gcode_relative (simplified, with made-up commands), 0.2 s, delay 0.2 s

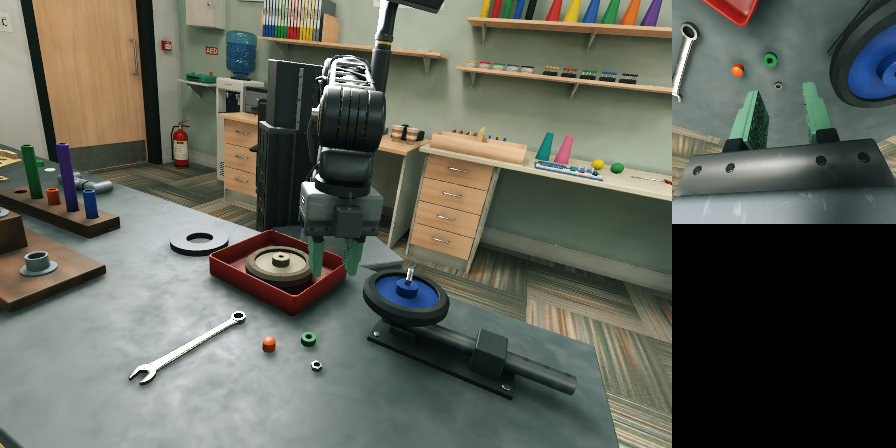R 513 -209 129, 0 0 -100, 19 98 0, 38. Base. Camera 905 -418 366, -82 43 -38, 42 90 11

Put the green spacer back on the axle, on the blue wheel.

G91 G1 X-0.9 Y-2.4 Z-31.3
